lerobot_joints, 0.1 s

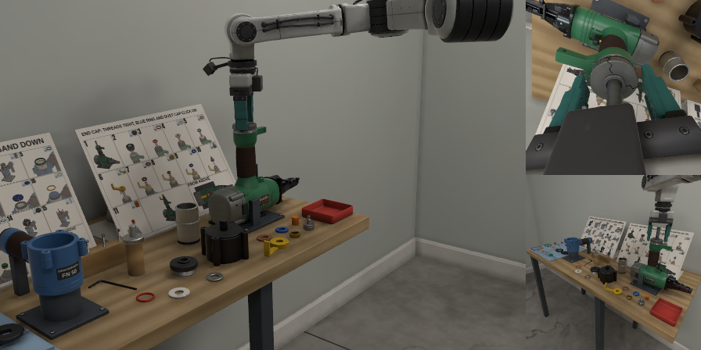R joints 31 87 -94 94 87 -86 -162, 906 90 258, 0 0 -100, -71 71 0, 67. Torso joints 488. Camera -342 912 555, 79 -55 -28, -58 -81 -3
{"j1.pos": 30.8, "j2.pos": 87.4, "j3.pos": -94.5, "j4.pos": 93.8, "j5.pos": 87.2, "j6.pos": -85.6, "j7.pos": -161.9, "grip.pos": 72, "t1.pos": 487.8}

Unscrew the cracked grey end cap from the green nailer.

{"j1.pos": 30.8, "j2.pos": 87.2, "j3.pos": -94.4, "j4.pos": 93.8, "j5.pos": 87.0, "j6.pos": -85.7, "j7.pos": -158.9, "grip.pos": 72, "t1.pos": 487.7}
